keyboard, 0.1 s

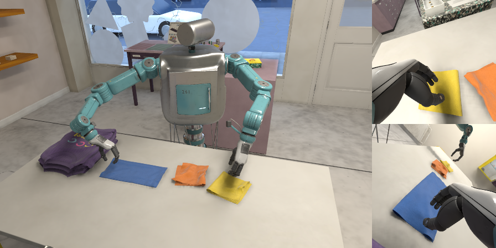R -397 757 1055, 2 100 0, 96 -2 -28, 37, tips 15 21 124, 21 73 125, 4 73 126. L 165 718 914, -33 90 30, 7 -29 95, 34, tips 15 -22 124, 21 -71 125, 4 -71 125. Base. Camera 1618, -2 48 88, 100 4 0

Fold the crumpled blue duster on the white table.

-
